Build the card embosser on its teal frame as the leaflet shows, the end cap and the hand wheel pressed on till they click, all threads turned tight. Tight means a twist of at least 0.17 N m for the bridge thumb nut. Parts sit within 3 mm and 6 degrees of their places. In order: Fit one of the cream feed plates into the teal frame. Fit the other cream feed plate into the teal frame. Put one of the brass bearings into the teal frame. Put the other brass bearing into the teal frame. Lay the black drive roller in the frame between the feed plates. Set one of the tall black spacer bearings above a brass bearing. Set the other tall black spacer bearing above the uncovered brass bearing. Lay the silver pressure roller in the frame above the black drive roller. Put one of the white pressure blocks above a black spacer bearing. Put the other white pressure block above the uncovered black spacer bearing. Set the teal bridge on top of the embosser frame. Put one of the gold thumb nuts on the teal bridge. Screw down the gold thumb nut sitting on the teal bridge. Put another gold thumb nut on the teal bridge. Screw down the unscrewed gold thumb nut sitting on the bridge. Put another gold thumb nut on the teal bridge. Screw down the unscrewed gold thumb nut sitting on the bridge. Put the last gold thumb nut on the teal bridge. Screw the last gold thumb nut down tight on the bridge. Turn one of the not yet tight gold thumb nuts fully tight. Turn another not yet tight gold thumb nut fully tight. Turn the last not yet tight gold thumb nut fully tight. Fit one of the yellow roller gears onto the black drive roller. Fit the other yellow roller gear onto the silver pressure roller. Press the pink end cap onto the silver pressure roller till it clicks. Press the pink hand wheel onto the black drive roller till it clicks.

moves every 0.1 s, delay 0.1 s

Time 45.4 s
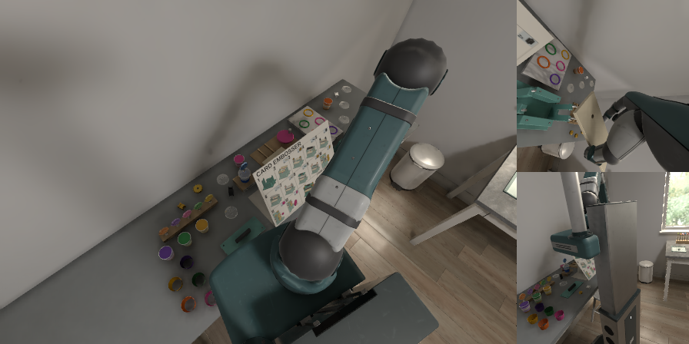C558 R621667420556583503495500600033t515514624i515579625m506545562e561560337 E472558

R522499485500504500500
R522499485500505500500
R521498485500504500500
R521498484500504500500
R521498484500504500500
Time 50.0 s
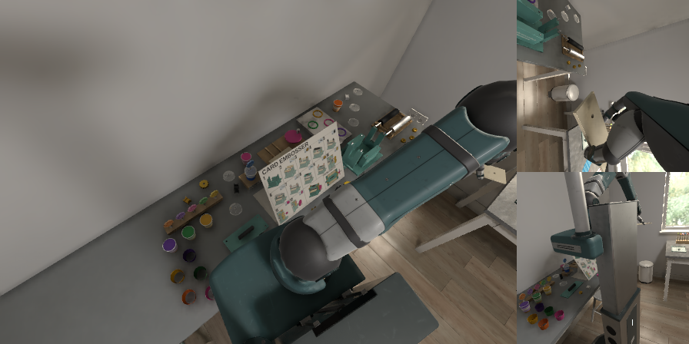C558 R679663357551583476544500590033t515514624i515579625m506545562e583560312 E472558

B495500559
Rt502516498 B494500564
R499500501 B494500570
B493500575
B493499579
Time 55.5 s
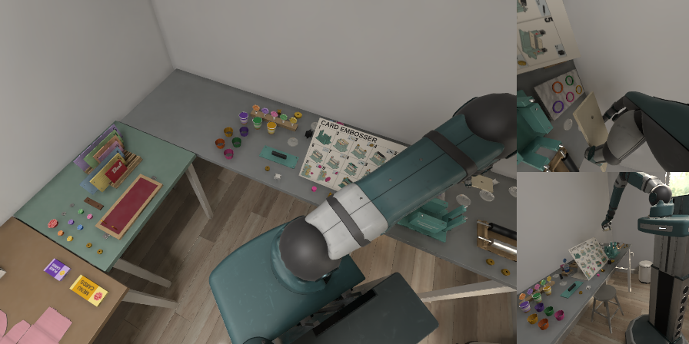C558 R679681356550583475544500590033t514514624i515579625m506545562e591572315 E472558

R498553497
R498550497
R498538498500501500500
R498524499
R499510499
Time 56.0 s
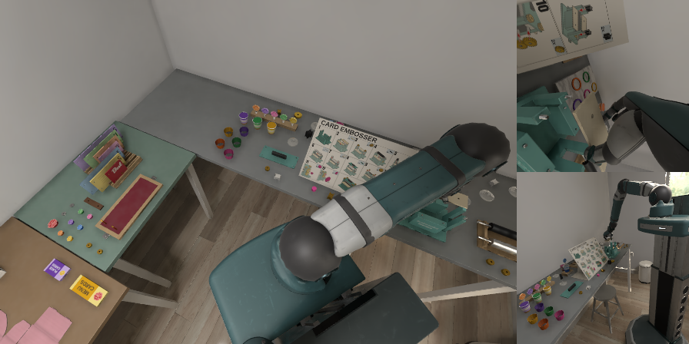C558 R678705354550583475545499589033t515513624i515579625m506545562e596587317 E472558

R499503500
R499500500500500500500
hold
R500499500
hold
hold
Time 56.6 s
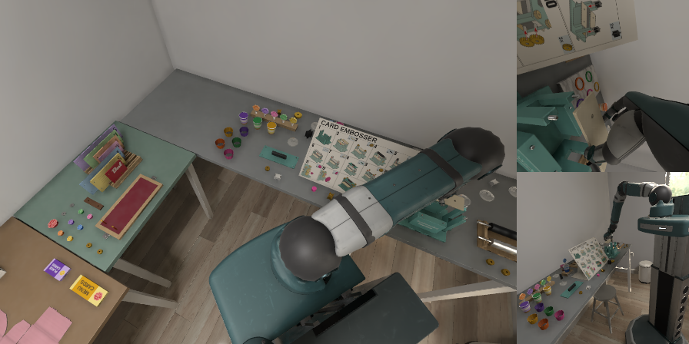C558 R678708354550583475545499589033t515513624i515579625m506545562e597589317 E472558

hold
R510506509
R519514517501499500500
R521522519
R516527516
R509529510
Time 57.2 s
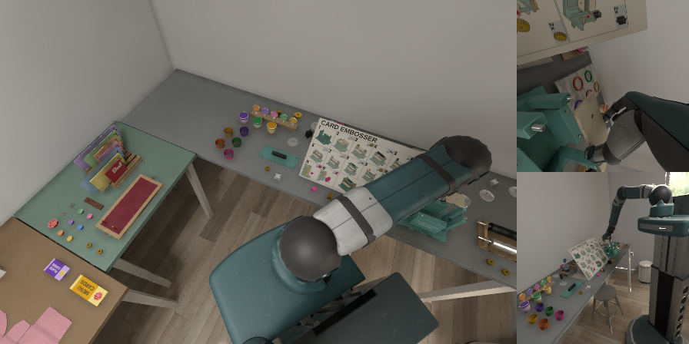C558 R685714360550583476545499589033t515513624i515579625m506545562e599603319 E472558

R503528505
R501524503
R500521502
R499513501
R499504500
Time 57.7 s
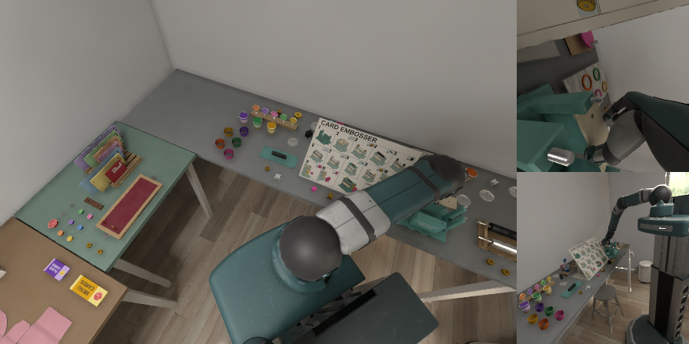C558 R687727362550583476545499589033t515513624i515579625m506545562e599615320 E472558

hold
hold
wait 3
R500500500
R500502500
R499504500
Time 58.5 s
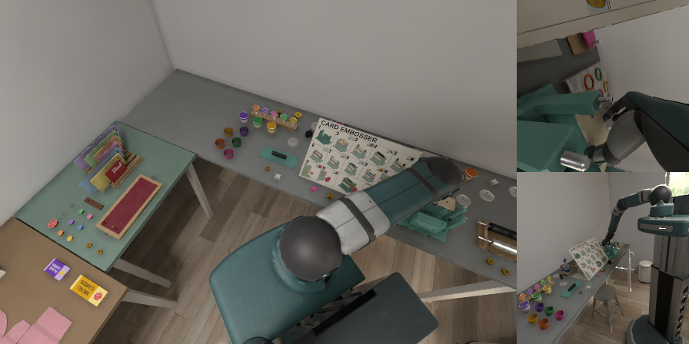C558 R687728362550583476545498589033t515513624i515579625m506545562e599616320 E472558

R499505500
R500506500
R500504500
hold
hold
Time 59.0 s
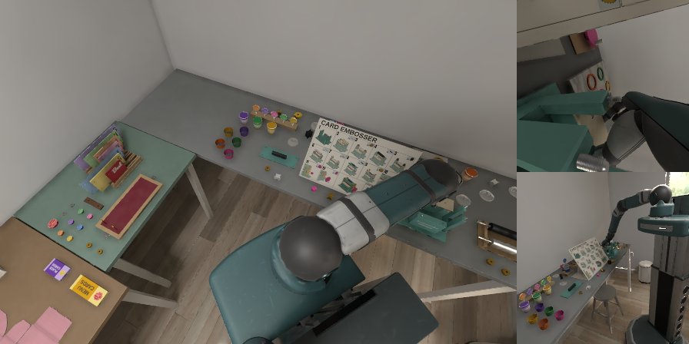C558 R687730362550583476545499589033t515513624i515579625m506545562e599619320 E472558

hold
Rt501510499i501490499
Rt500502500i500498500
R500500500t500498500i500502500
Rt500496500i500504500
Rt500494500i500507500m500499502
Rm500499506
Rt500498500i500503500m500500507
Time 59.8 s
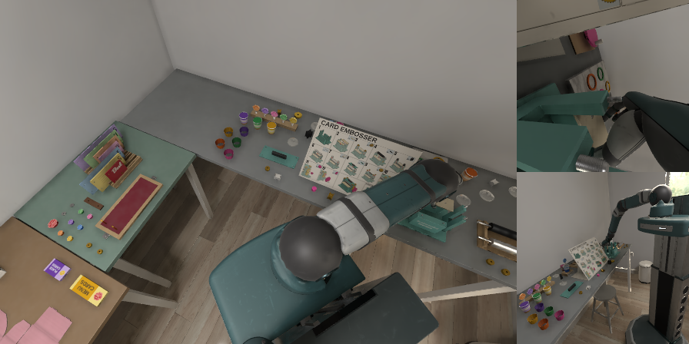C558 R687730362550583476545498589040t515509625i515583626m506545563e599619320 E472558

Rt500501500m500500506
Rm500500506
hold
Rm500500503
hold
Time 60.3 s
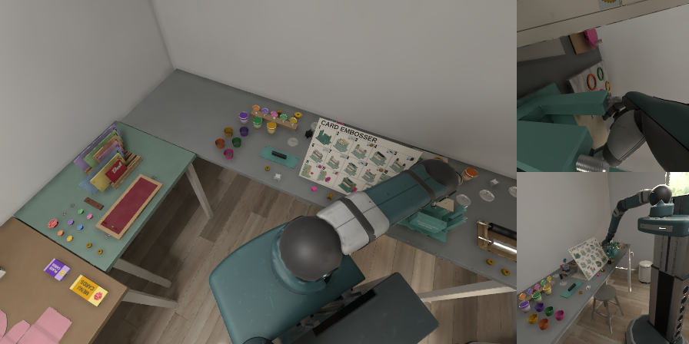C558 R687730362550583476545498589042t515508625i515586626m506544573e599619320 E472558

hold
R500487500
R500473500
R500461500
R499459500
R500465500
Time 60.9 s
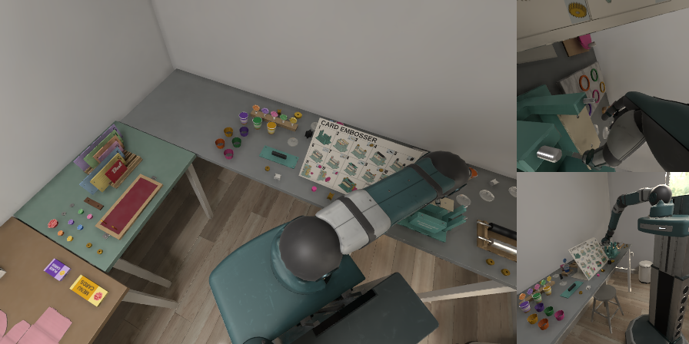C558 R687718362550583477545498590042t515508625i515586626m506544574e599605320 E472558

R500476500
R500488499
hold
hold
hold
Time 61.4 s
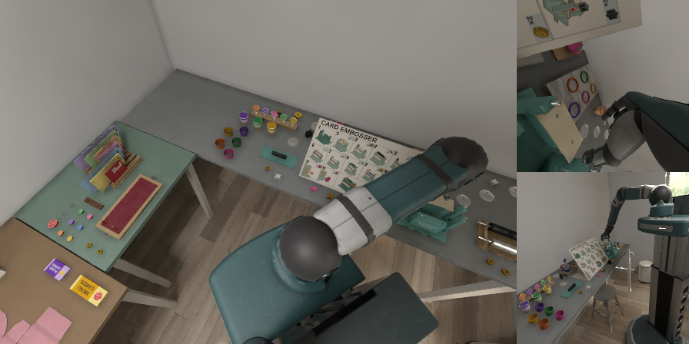C558 R687710362550583476545498589042t515508625i515586626m506544574e598599320 E472558

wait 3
Rt500499500m500500501
Rt500495501i502506501m499500512
Rt500488500i505512500m498512533
Rt500484499i506516499m499541547
Rt500486498i507512498m501554537
Ri505507498m502548516
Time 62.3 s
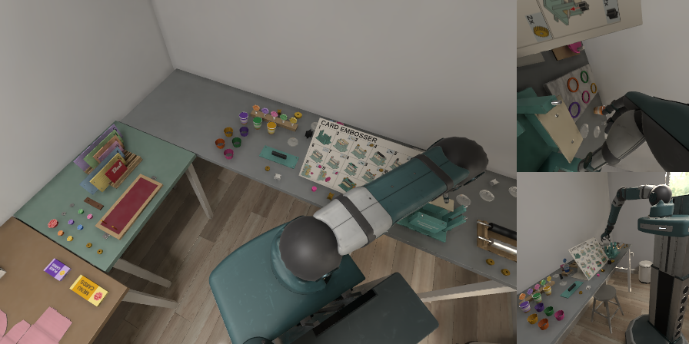C558 R687710362550583476545498589085t515491624i521604625m505579624e598599320 E472558

Rm502527501
Rm501512499
hold
R500493500
R500481500
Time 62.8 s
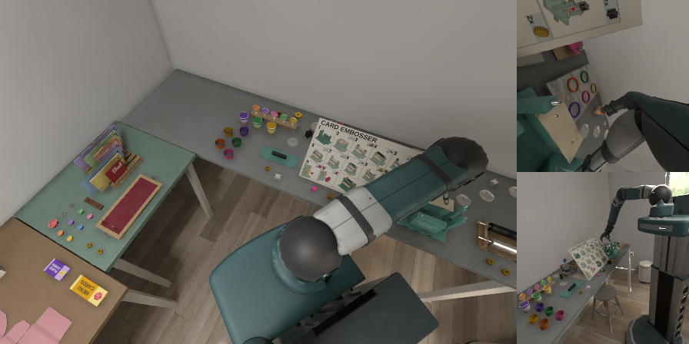C558 R687709362550583476545498589096t515488623i524602626m507607625e598598320 E472558

R500470500
R499464500
R500463500
R500462501
R499463502
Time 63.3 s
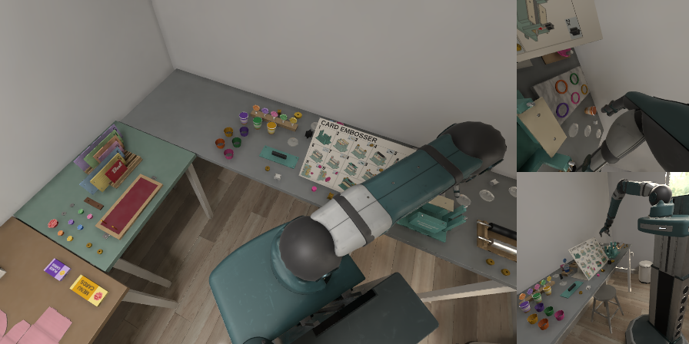C558 R687693362550583477545498590096t515488623i524602626m507607625e596587318 E472558

R496464505499499501500
R491467510499498501500
R487470516499497502500
R483477520499496503500
R479484524499496503500
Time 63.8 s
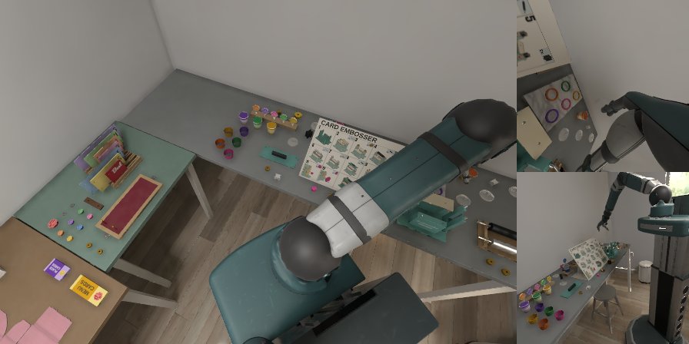C558 R681675369549584478540501591096t515488623i524602626m507607625e588572319 E472558

R476490526499495503500
R474495527498495504500
R474497526498495504500
R473498526499495503500
R472499526499495503500
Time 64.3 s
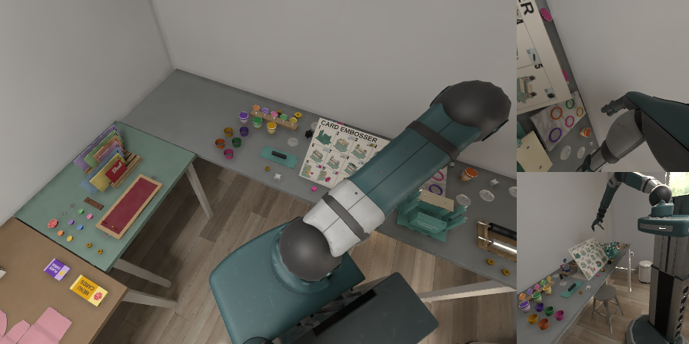C558 R669672381546586480533505594096t515488623i524602626m507607625e583568323 E472558

R471499525498495503500
R471499525498494504500
R470498524498495504500
R470498523498495503500
R469499522498494503500
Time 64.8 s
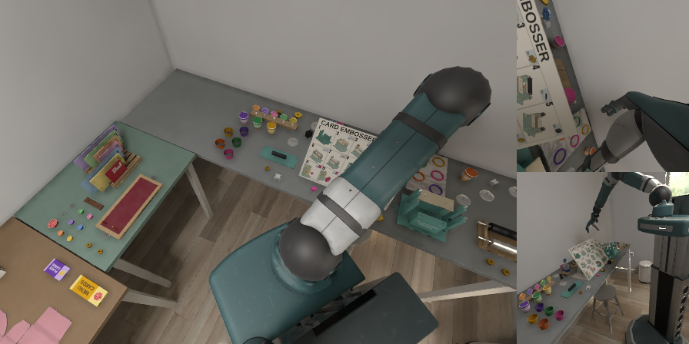C558 R653671395542589481522510597096t515488623i524602626m507607625e576566329 E472558

R468499522498494503500
R468498521498495503500
R468498520498495503500
R467499520497495503500
R466499519497494503500
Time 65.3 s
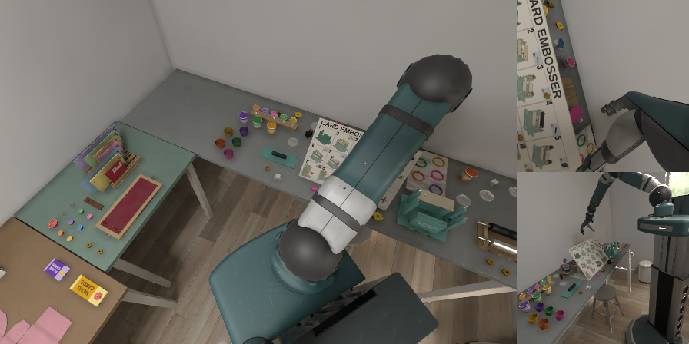C558 R636670406540590482511515598096t515488623i524602626m507607625e569564334 E472558

R466499518497495503500
R466499517497495503500
R465498516497495503500
R465498516497494503500
R464499515497494503500
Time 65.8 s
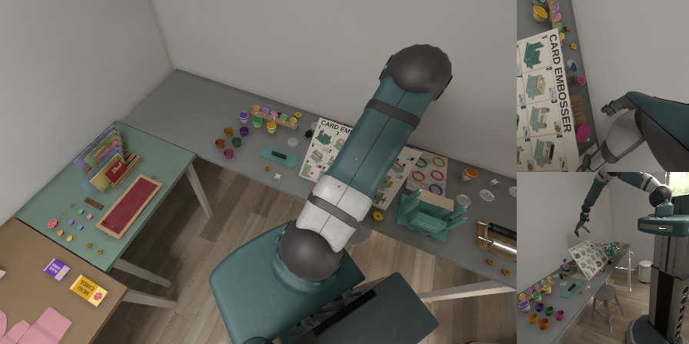C558 R620670413537591481501520598096t515488623i524602626m507607625e564562337 E472558

R464499514497495503500
R464499512497495503500
R463498511497494502500
R463498511497494502500
R463498510496494502500
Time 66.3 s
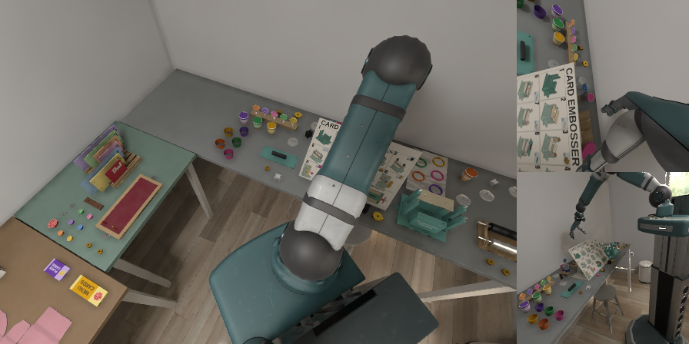C558 R601669420535591480490525596096t515488623i524602626m507607625e556561340 E472558

R463499510496495503500
R463499509496495502500
R462499507497494502500
R462499506496494502500
R462499505496495502500
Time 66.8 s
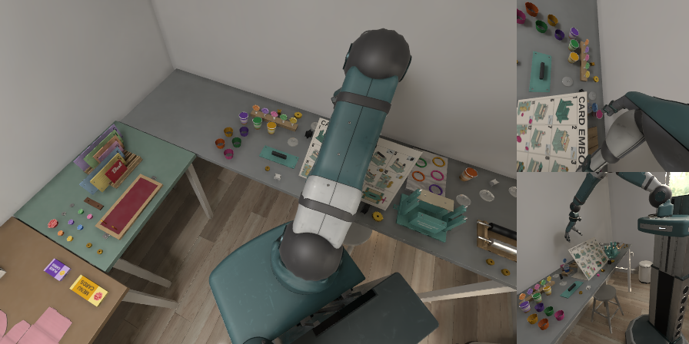C558 R582668424534591477479531593096t515488623i524602626m507607625e548560343 E472558

R462499504496495502500
R462498503496494502500
R461498502496494501500
R461498501496494501500
R462499500496494501500
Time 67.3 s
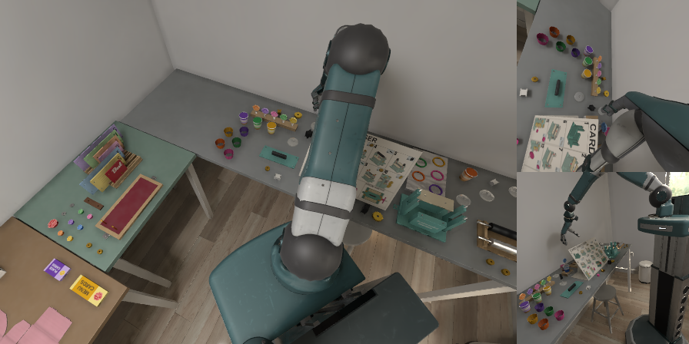C558 R560667426534590474467538587096t515488623i524602626m507607625e539558345 E472558

R462499499496494501500
R462499498495494501500
R461499496495494501500
R461499496496494501500
R462499495496494501500
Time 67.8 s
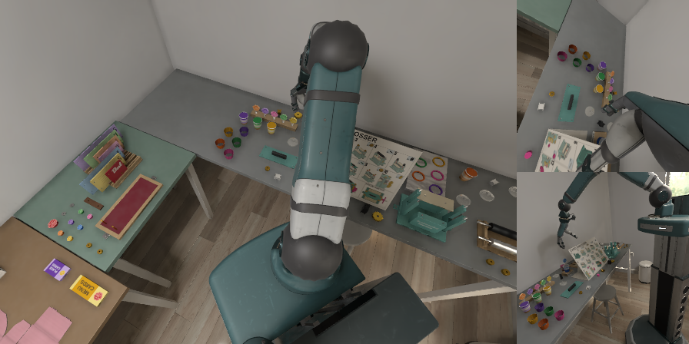C558 R540667424536589471457543579096t515488623i524602626m507607625e530558346 E472558

R463501493495494501500
R464505492495494501500
R467513493496495500500
R472522494497496500500
R480529495497497500500
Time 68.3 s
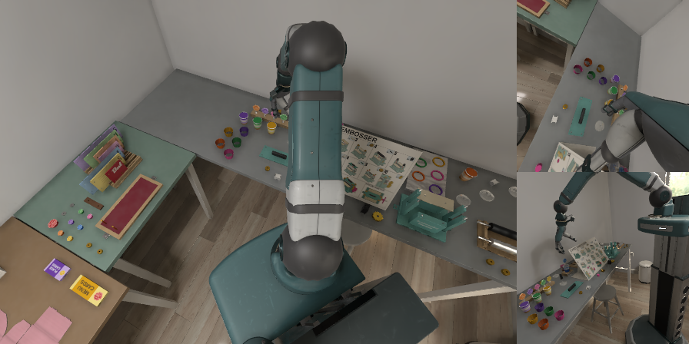C558 R524670421538587468449548571096t515488623i524602626m507607625e523559347 E472558

R487533496498498500500
R493536498
R497537499
R499537500
R500537500
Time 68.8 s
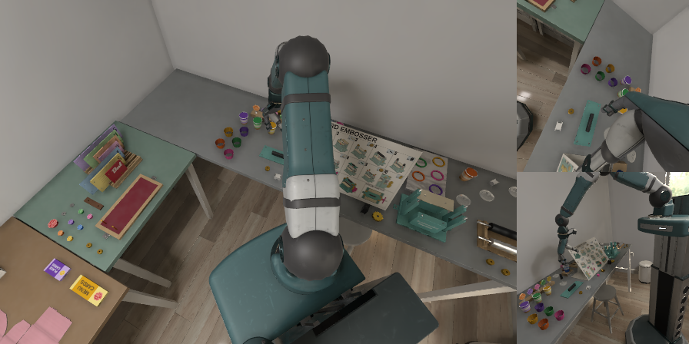C558 R519689419539586467448550569096t515488623i524602626m507607625e520568353 E472558

R500534500
R500529500
R500520500
hold
hold
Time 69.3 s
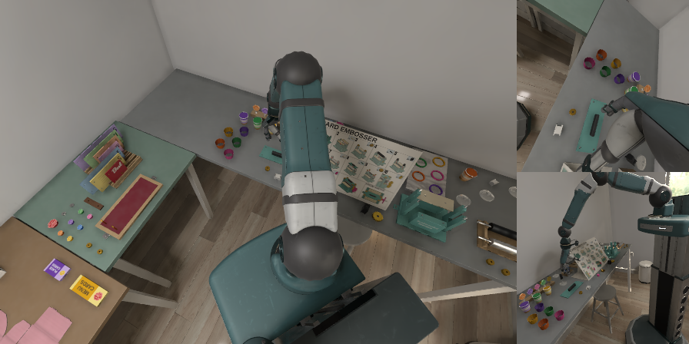C558 R519703419539586467448550569096t515488623i524602626m507607625e520579359 E472558

hold
R500500500
hold
B505500500
B515500500
B526500499
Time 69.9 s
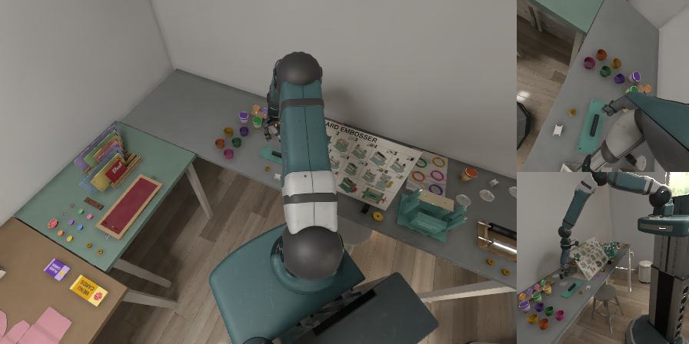C558 R519703420539586467448550569096t515488623i524602626m507607625e519579359 E472558

B536500498
B545500498
B553500498
B560500497
B565500497
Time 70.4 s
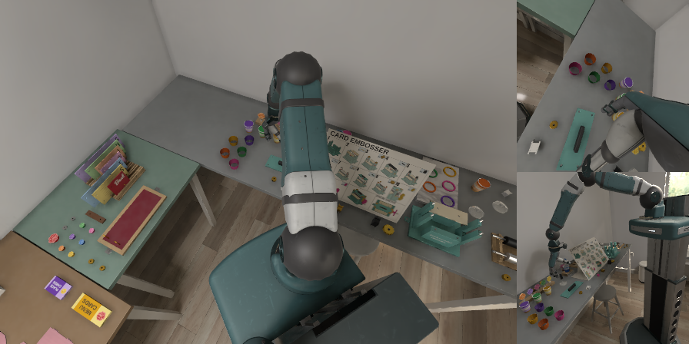C558 R519703420539586467448550569096t515488623i524602626m507607625e518579363 E472558

B568500497
B569500497
B569500496
B568500497
B564500497
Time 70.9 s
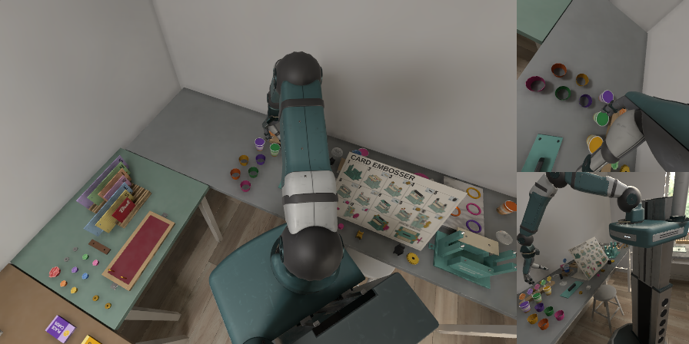C558 R519703420539586467448550569096t515488623i524602626m507607625e520579359 E472558

B559500497
B551500497
B543500498
B534500499
B525500499
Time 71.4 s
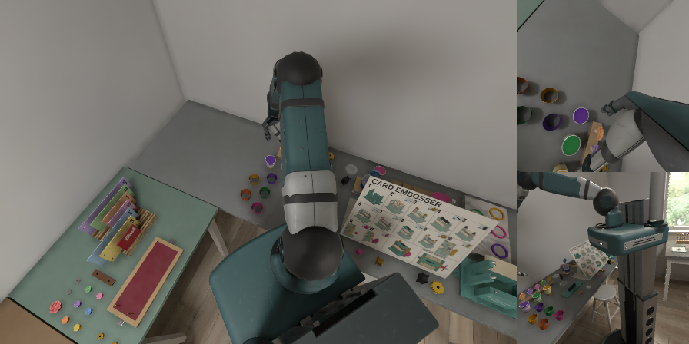C558 R519704419539586467448550569096t515488623i524602626m507607625e520579358 E472558

B514500500
B505500498
B500500494
B500500485
B502500475
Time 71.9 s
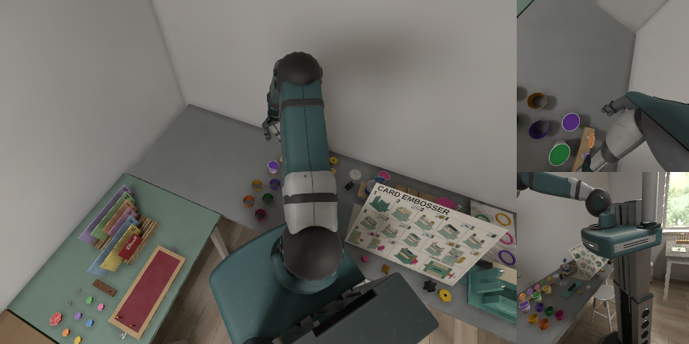C558 R519703420539586467448550569096t515488623i524602626m507607625e520579360 E472558

R500501501 B504500466
B504500458
R501500500 B504499450
B505499442
R501500500 B506499436
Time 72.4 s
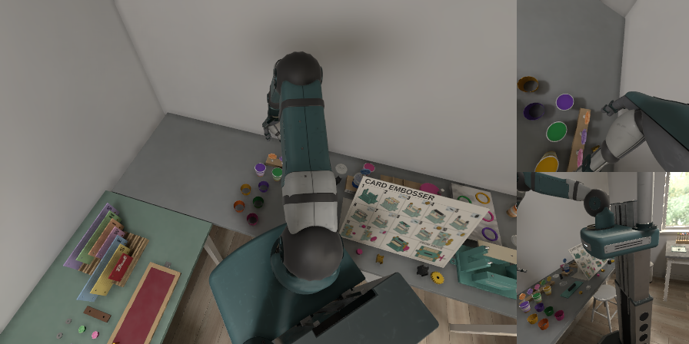C558 R519703419539586467448550569096t515488623i524602626m507607625e520579359 E472558

B507499431
R501500500 B507499426
B507499423
B507499420
B507499417
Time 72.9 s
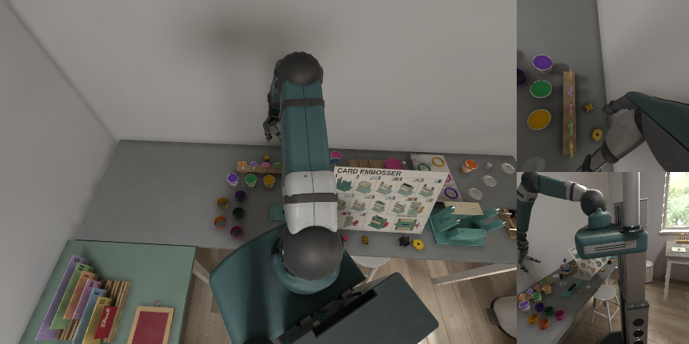C558 R520703419539586467448550569096t515488623i524602626m507607625e520579359 E472558

B507499416
B508499416
B508499417
B507499418
B507499423
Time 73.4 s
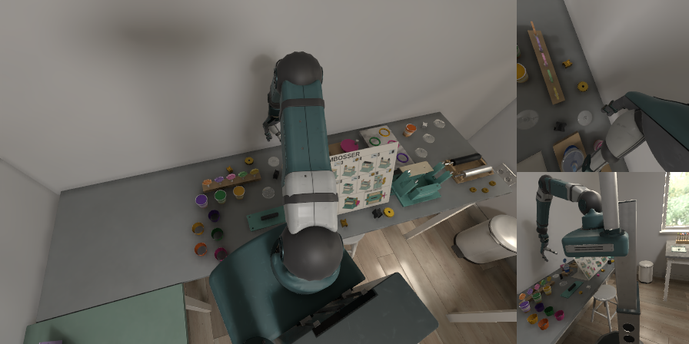C558 R520703419539586467448550569096t515488623i524602626m507607625e520579359 E472558

B507499427
B506499431
B505499436
B505499443
B504499450
